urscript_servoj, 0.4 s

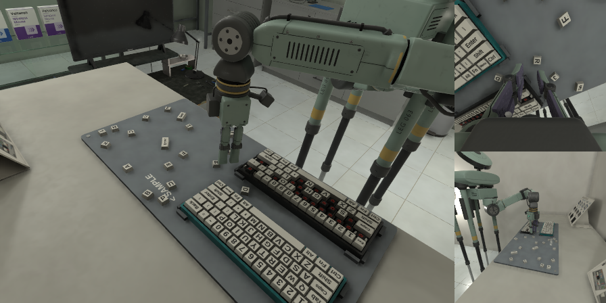R joints -59 109 82 118 -111 -88 -36, 638 -24 62, 0 1 -100, -41 -91 0, 26. Torso joints 618. Camera 949 334 440, -51 -59 -62, -79 60 8
servoj([-1.0247, 1.9082, 1.4311, 2.0612, -1.9329, -1.5386, -0.6274])
rq_move(200)
set_torso([0.618])

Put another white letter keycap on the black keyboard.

servoj([-0.9619, 1.9030, 1.4439, 2.0319, -1.9210, -1.5295, -0.6012])
